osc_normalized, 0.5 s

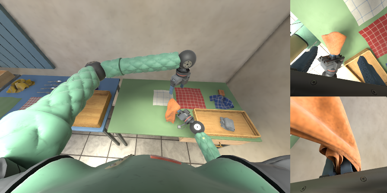R 534 -228 1029, 83 56 -3, -40 63 66, 8. L 562 -210 1194, -3 -2 -100, 56 -83 0, 90. Base. Head 0 52. Camera 135 -4 1668, 61 0 -79, 0 -100 0

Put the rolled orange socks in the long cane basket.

[0.002, -0.003, 0.003, 0.912, 0.621, -0.035, 0.88, 0.000, 0.000, 0.000, 0.000, 0.000, 0.000, -0.63, 0.000, 0.000, 0.000, 0.000, 0.000]
